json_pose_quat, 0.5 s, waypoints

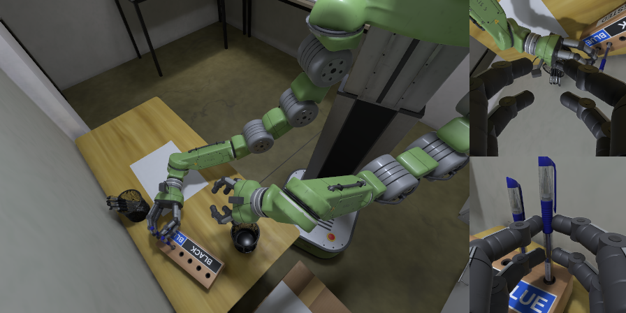R 641 -440 101, 91 41 -3, 41 -91 -1, 5, tips 18 -10 146, 18 11 146, -18 10 146, -18 -9 146. L 509 -284 261, 0 -72 -70, 84 38 -39, 27, tips 19 21 146, 18 -22 147, -18 -22 147, -18 21 146. Base. Camera 694 -109 805, -48 -32 -82, -50 87 -4
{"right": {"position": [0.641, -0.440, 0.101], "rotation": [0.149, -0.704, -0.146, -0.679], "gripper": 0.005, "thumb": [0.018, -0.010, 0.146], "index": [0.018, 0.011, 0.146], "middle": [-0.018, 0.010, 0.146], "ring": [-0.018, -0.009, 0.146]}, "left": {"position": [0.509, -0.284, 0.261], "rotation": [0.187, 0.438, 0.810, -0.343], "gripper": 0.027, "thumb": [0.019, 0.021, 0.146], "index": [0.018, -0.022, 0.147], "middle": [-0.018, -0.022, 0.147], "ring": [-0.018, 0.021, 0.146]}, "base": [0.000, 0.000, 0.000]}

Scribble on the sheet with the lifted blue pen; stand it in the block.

{"right": {"position": [0.641, -0.440, 0.087], "rotation": [0.152, -0.704, -0.149, -0.678], "gripper": 0.007, "thumb": [0.018, -0.011, 0.146], "index": [0.018, 0.012, 0.146], "middle": [-0.018, 0.011, 0.146], "ring": [-0.018, -0.010, 0.146]}, "left": {"position": [0.508, -0.284, 0.268], "rotation": [0.189, 0.439, 0.807, -0.346], "gripper": 0.028, "thumb": [0.019, 0.021, 0.147], "middle": [-0.018, -0.021, 0.147], "ring": [-0.018, 0.022, 0.146]}}
